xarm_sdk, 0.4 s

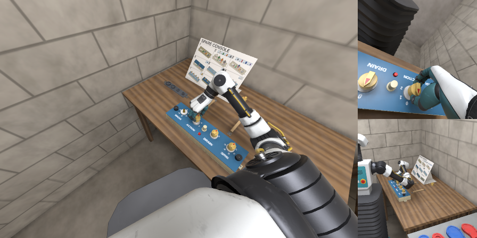R 381 -297 101, 0 0 -100, -5 100 0, 25, tips 15 26 124, 23 67 125, 6 66 125, -10 43 56, -22 42 51. Base. Head -25 52. Camera 76 -37 618, 53 -26 -81, -42 -91 1
arm.set_servo_cartesian([380.6, -296.8, 101.2, -179.9, 0.1, -177.2])
arm.set_gripper_position(223)
arm.move_thumb(14.8, 26.2, 124.0)
arm.move_index(23.5, 66.7, 125.2)
arm.move_middle(6.2, 66.0, 125.0)
arm.move_ring(-10.2, 43.4, 55.6)
arm.move_little(-22.0, 41.8, 51.1)
base.move(0.0, 0.0, 0.0)
head.move(-25.1, 52.1)

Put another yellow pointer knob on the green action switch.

arm.set_servo_cartesian([380.2, -297.3, 89.2, -179.9, 0.1, -177.2])
arm.set_gripper_position(90)
arm.move_thumb(16.7, 52.2, 115.1)
arm.move_index(21.5, 52.6, 120.3)
arm.move_middle(5.6, 53.0, 120.1)
arm.move_ring(-10.3, 43.7, 55.3)
arm.move_little(-21.6, 41.8, 51.2)
head.move(-25.0, 52.0)
